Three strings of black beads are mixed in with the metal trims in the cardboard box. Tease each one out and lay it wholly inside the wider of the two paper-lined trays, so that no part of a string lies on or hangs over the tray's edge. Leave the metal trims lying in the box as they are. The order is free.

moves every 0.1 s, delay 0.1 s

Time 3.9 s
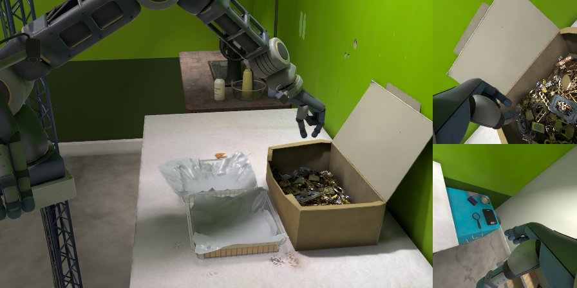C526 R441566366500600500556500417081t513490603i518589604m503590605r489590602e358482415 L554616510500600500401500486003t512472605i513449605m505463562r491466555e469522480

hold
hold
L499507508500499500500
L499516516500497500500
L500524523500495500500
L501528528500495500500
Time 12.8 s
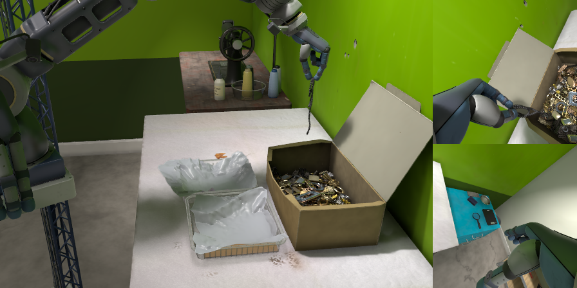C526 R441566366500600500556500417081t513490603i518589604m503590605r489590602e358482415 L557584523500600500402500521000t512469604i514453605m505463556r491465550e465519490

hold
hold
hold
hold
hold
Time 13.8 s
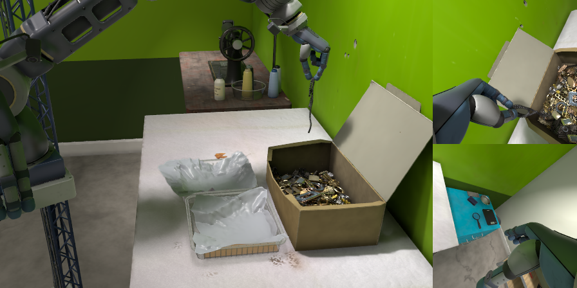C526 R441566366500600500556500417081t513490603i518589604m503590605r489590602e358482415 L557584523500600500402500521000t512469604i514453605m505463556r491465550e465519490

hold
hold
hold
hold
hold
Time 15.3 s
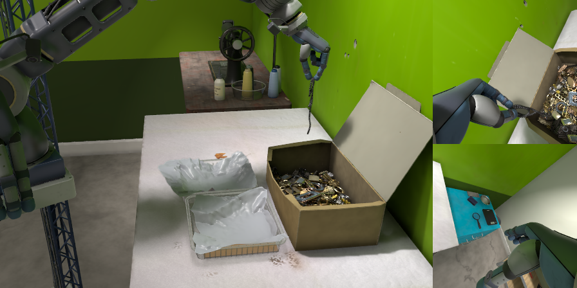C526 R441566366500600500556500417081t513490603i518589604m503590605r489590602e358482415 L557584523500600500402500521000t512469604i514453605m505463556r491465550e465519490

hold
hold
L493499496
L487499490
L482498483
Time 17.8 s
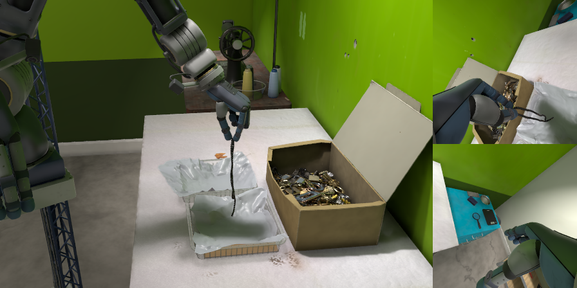C526 R441566366500600500556500417081t513490603i518589604m503590605r489590602e358482415 L507603475500600500404500527000t512469605i514455606m505463560r491466553e437490474

L500531501
L499531501
L499531501
L499532500
L499533500e529527487
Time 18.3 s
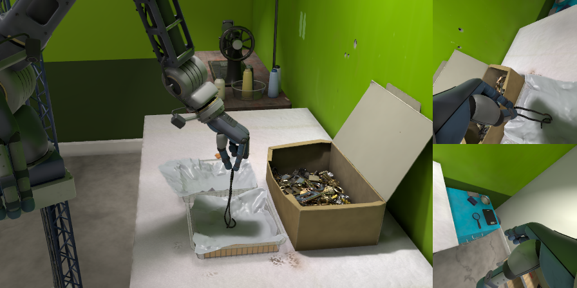C526 R441566366500600500556500417081t513490603i518589604m503590605r489590602e358482415 L507621475500600500404500527000t512468605i513454606m505463561r491466554e452500470

L499535501e531532480
L500537501e531538474
L500536500e527538476
L499532500e522536480
L499527501e517532482
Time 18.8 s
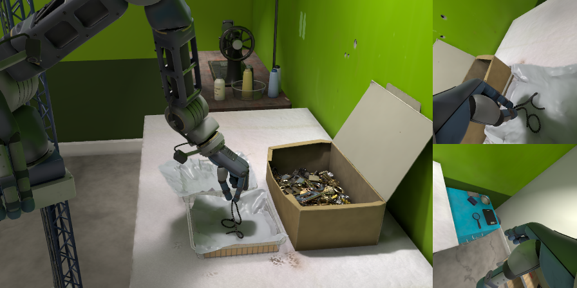C526 R441566366500600500556500417081t513490603i518589604m503590605r489590602e358482415 L507641475500600500404500527000t512468605i513454606m505463561r491466554e468518460

L499523501
L499518500
L499513500
L499507500
hold
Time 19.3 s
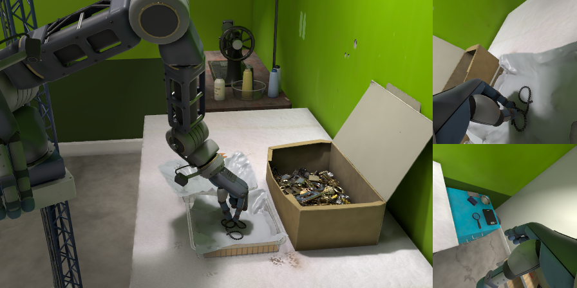C526 R441566366500600500556500417081t513490603i518589604m503590605r489590602e358482415 L507653475500600500404500527000t512468605i513454606m505463561r491466554e475532454

hold
hold
Lt500499500
Lt500501500i500498500m500500501r500500501
Lt500505500i499495500
Lt500505499i499494499m500500501
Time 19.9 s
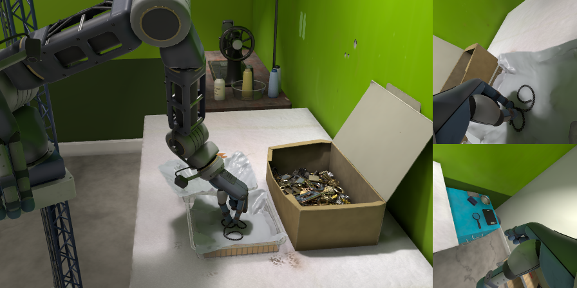C526 R441566366500600500556500417081t513490603i518589604m503590605r489590602e358482415 L507653475500600500404500527000t512469605i513454606m505463561r491466555e475532454

Lt500505500
hold
hold
hold
L499494501
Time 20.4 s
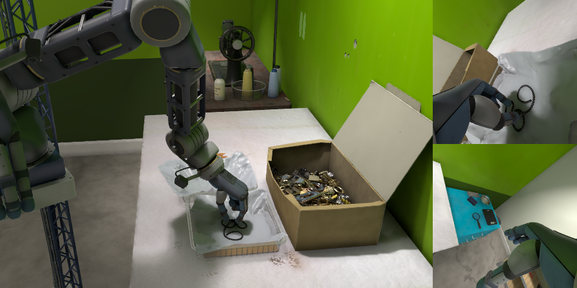C526 R441566366500600500556500417081t513490603i518589604m503590605r489590602e358482415 L507653475500600500404500527006t512474605i513448605m505463562r491466555e475532454

L499485501
L502476501t501496499i500502500
L505470503t501493498i501505499m500500498r500500498
L510464507t500497500i500501500m500501500r501500500e483468511
L517459511t501495499i501504499m500500499r500500499e480466517
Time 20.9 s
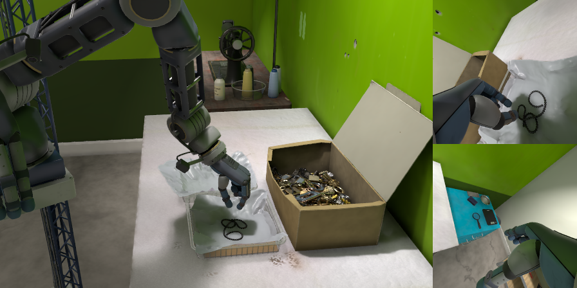C526 R441566366500600500556500417081t513490603i518589604m503590605r489590602e358482415 L508642476500600500404500527000t513470604i513451605m505463561r491466554e471524455

L523459515499499501500t500503501i500498501m500500501r500500501
L528463517499499502500t500498499i500503499
L534472521498497503500t499503501i499498501
L540483525497495505500t500497499i500503499
L541496526496495506500t500496499i500503499m500500497r500500498
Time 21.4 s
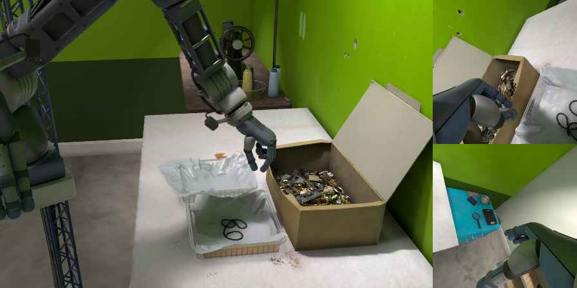C526 R441566366500600500556500417081t513490603i518589604m503590605r489590602e358482415 L524624485497600498403497524000t513470604i513451605m505464562r492466555e463511465

L540509525496495505500t500501500i500499500m500500501r500500501
L533522521497496504500t500503501m500500501r500500501
L525532515
L517532511
L510525507
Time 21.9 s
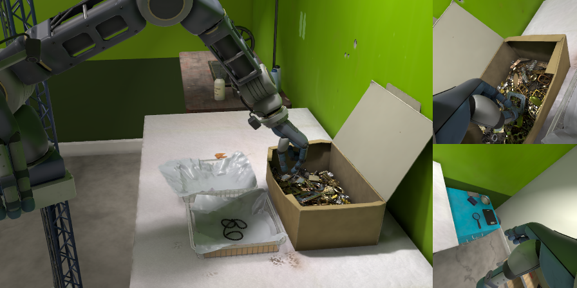C526 R441566366500600500556500417081t513490603i518589604m503590605r489590602e358482415 L542634496489599493402491518001t513471604i513451605m505463562r492466556e473528473

L505514504
L502505501
hold
hold
L498505500
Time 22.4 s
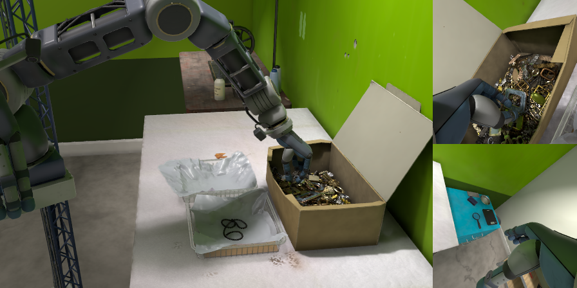C526 R441566366500600500556500417081t513490603i518589604m503590605r489590602e358482415 L545640497490599493402491518001t513471604i513451605m505463562r492466556e477535476

L497512500
L497514500
L498512500
L498511500
L498510500
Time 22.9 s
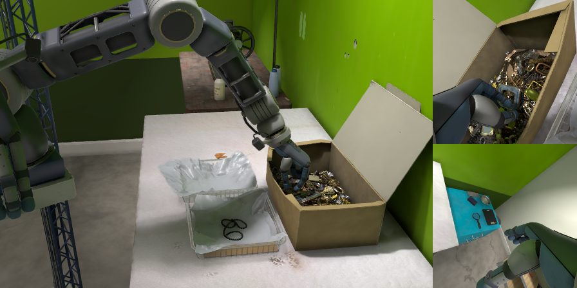C526 R441566366500600500556500417081t513490603i518589604m503590605r489590602e358482415 L544647497490599493402491518001t513471604i513451605m505463562r492466556e478538477

L499509500
L499508500
L499504500
hold
L499499500
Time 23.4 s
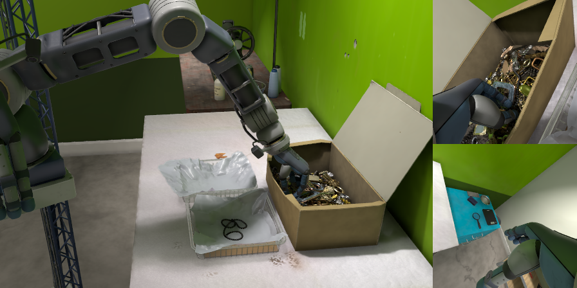C526 R441566366500600500556500417081t513490603i518589604m503590605r489590602e358482415 L544651497490599493402491518001t513471604i513451605m505463562r492466556e479542478

Lt500497500i500502500
Lt500496499i500503499m500500499r500500499
Lt501494499i501504499m500500497r500500497
Li501504499
Lt500496499m500500497
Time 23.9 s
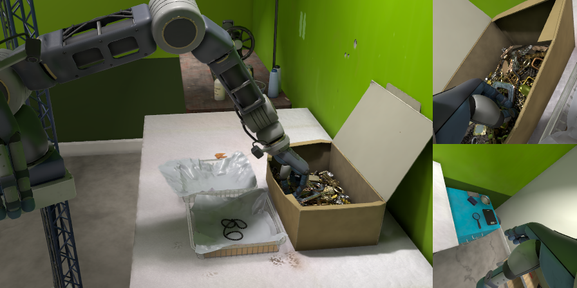C526 R441566366500600500556500417081t513490603i518589604m503590605r489590602e358482415 L544651497490599493402491518000t513467604i514453604m505463561r492466554e479542478

Lm500500497r500500498
Lt500496499r500500498
Li500503499m500500497r500500498
Lr500499498
Li500504499
L499498501
L499493501
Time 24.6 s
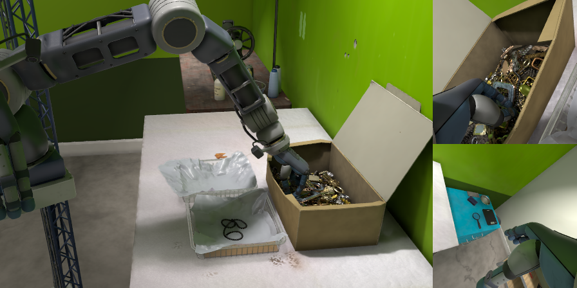C526 R441566366500600500556500417081t513490603i518589604m503590605r489590602e358482415 L544651497490599493402491518000t513467604i514453605m505463556r492465550e479542478

L500488501t500495499
L500485500
L500485500
L500485501
L499484501t500496499
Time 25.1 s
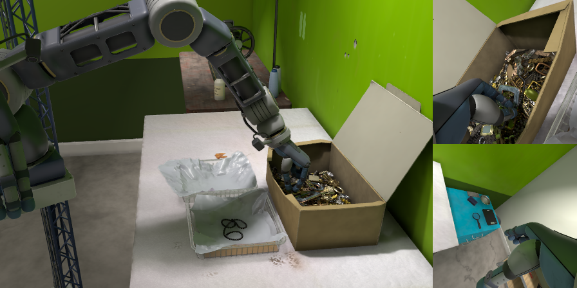C526 R441566366500600500556500417081t513490603i518589604m503590605r489590602e358482415 L544645497490599493402491518000t513467605i514453605m505463556r492465550e478538477

L499484501501500499500t500497499i500503499m500500501r500500501e497490493
L500481501t500498499i500502500m500500502
L499474500501501499500i500501500m500500503r500501502
L499466499501501498500t500499500r500501502
L499461499502501497500m500500502r500501502
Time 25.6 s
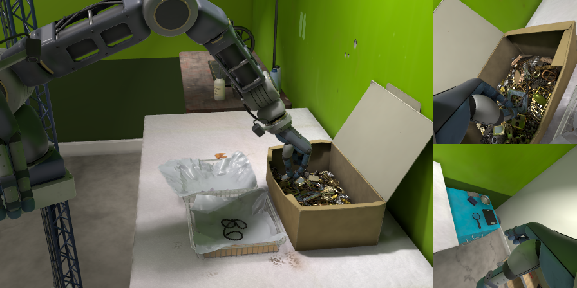C526 R441566366500600500556500417081t513490603i518589604m503590605r489590602e358481415 L544635497491599494402492518000t513467604i513453605m505463558r492465551e475531474

L499459499502501497500m500500502r500500502
L499458499502501497500
L499458499502501497500
L499458499502501497500m500500501r500500501
L499461499502501498500
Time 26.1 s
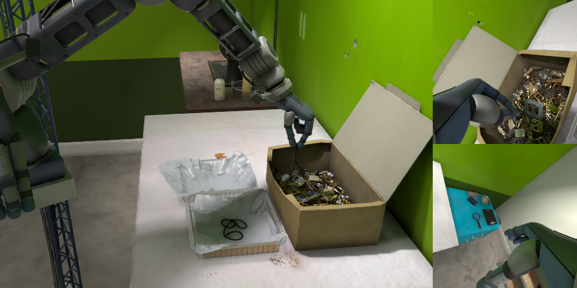C526 R441566366500600500556500417081t513490603i518589604m503590605r489590602e358481415 L545613497497600498402497520000t513467605i513453605m505463560r492466554e467517471

L499469500501501498500
L499478500
L499489499501500499500
L499496500
L499499501500500500500
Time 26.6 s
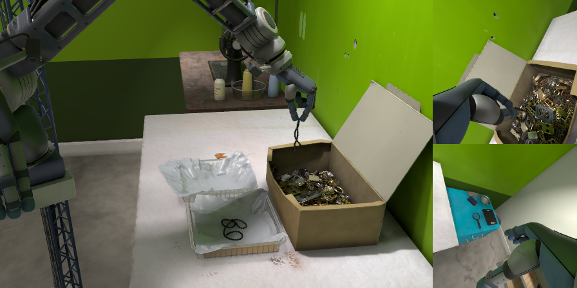C526 R441566366500600500556500417081t513490603i518589604m503590605r489590602e358481415 L545599496500600501402500521000t513467605i513453605m505463561r492466554e462509468

hold
hold
hold
hold
hold
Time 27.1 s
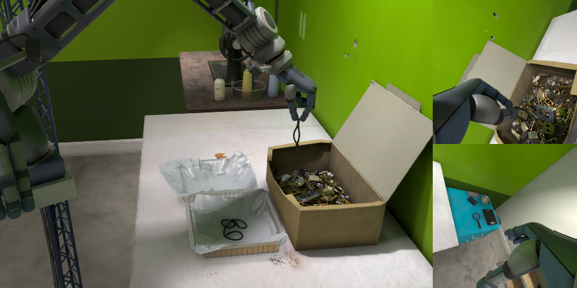C526 R441566366500600500556500417081t513490603i518589604m503590605r489590602e358481415 L545599496500600501402500521000t513467605i513453605m505463561r492466554e462509468

hold
hold
hold
hold
hold
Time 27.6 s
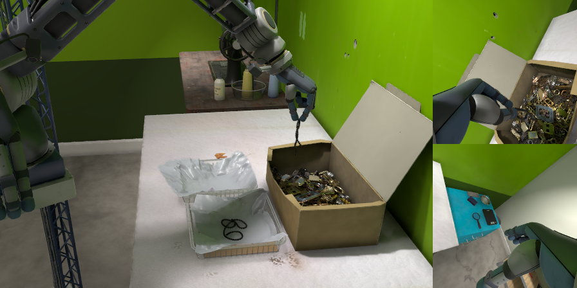C526 R441566366500600500556500417081t513490603i518589604m503590605r489590602e358481415 L545599496500600501402500521000t513467605i513453605m505463561r492466554e462509468

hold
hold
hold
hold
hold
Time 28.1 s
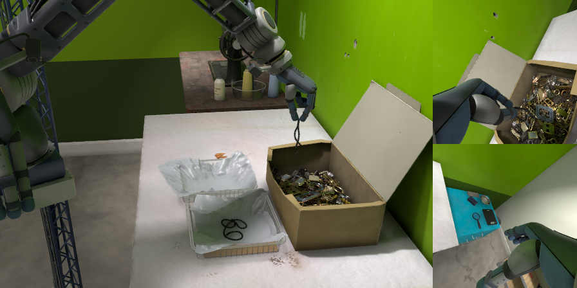C526 R441566366500600500556500417081t513490603i518589604m503590605r489590602e358481415 L545599496500600501402500521000t513467605i513453605m505463561r492466554e462509468

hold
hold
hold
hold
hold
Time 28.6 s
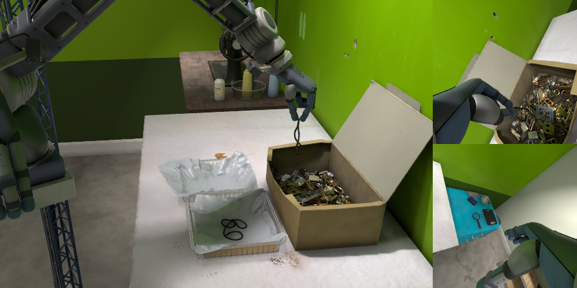C526 R441566366500600500556500417081t513490603i518589604m503590605r489590602e358481415 L545599496500600501402500521000t513467605i513453605m505463561r492466554e462509468

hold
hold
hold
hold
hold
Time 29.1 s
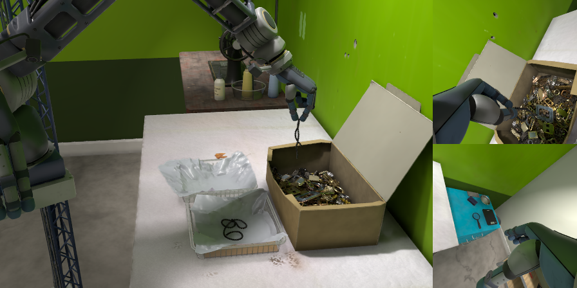C526 R441566366500600500556500417081t513490603i518589604m503590605r489590602e358481415 L545599496500600501402500521000t513467605i513453605m505463561r492466554e462509468

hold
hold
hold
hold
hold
